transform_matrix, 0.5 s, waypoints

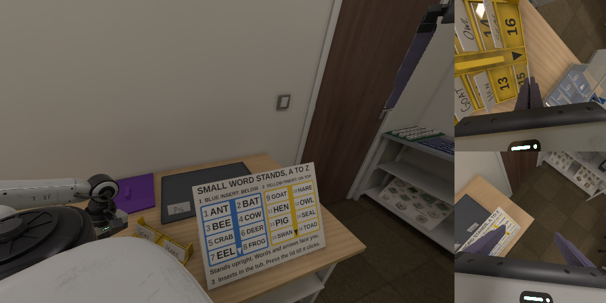R 562 35 521, 40 6 -91, 14 -99 0, 128. L 11 494 50, -35 -14 -93, -86 -35 38, 2. Base. Camera 129 68 587, 57 65 -50, 75 -66 0
right matrix: 0.904 0.139 0.405 0.562 0.126 -0.990 0.057 0.035 0.409 0.000 -0.913 0.521; gripper: 0.128
left matrix: 0.375 -0.857 -0.354 0.011 -0.927 -0.349 -0.138 0.494 -0.005 0.380 -0.925 0.050; gripper: 0.002
base: 0.000 0.000 0.000

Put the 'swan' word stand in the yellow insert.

right matrix: 0.904 0.139 0.405 0.562 0.126 -0.990 0.056 0.035 0.409 0.000 -0.913 0.521
left matrix: 0.375 -0.860 -0.347 0.011 -0.927 -0.351 -0.132 0.495 -0.008 0.371 -0.928 0.034; gripper: 0.020
